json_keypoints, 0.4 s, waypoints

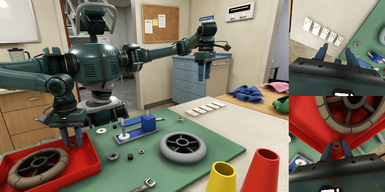R 426 -208 42, 0 0 -100, -50 -86 0, 33. L 463 385 195, 0 0 -100, 27 -96 0, 56. Base. Camera 970 -215 360, -83 46 -31, 49 87 -5
{"right": {"points": [426.1, -208.2, 162.0, 439.2, -185.5, 42.0, 412.6, -231.2, 42.1]}, "left": {"points": [462.3, 385.3, 314.5, 473.0, 348.6, 194.6, 452.1, 422.0, 194.5]}, "base": [0.0, 0.0, 0.000]}

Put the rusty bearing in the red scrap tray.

{"right": {"points": [425.6, -207.6, 150.3, 442.6, -178.1, 30.3, 408.4, -237.1, 30.3]}, "left": {"points": [462.3, 385.4, 314.7, 473.0, 348.6, 194.8, 452.1, 422.0, 194.7]}, "base": [0.0, -0.1, 0.000]}
